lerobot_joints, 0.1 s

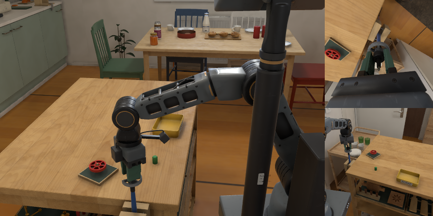R joints -87 21 89 0 70 -31, 86 474 997, 0 1 -100, -89 -46 0, 26. Torso joints 410. Base. Camera -687 399 1579, 90 -2 -44, -4 -100 -2
{"j1.pos": -86.8, "j2.pos": 20.5, "j3.pos": 89.0, "j4.pos": 0.3, "j5.pos": 70.1, "j6.pos": -30.6, "grip.pos": 28, "t1.pos": 410.3, "forward.pos": 0.0, "left.pos": 0.0, "turn_left.pos": 0.0}

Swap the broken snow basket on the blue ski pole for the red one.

{"j1.pos": -86.8, "j2.pos": 20.4, "j3.pos": 89.2, "j4.pos": -0.1, "j5.pos": 70.1, "j6.pos": -59.6, "grip.pos": 0, "t1.pos": 410.3, "forward.pos": 0.0, "left.pos": 0.0, "turn_left.pos": 0.0}
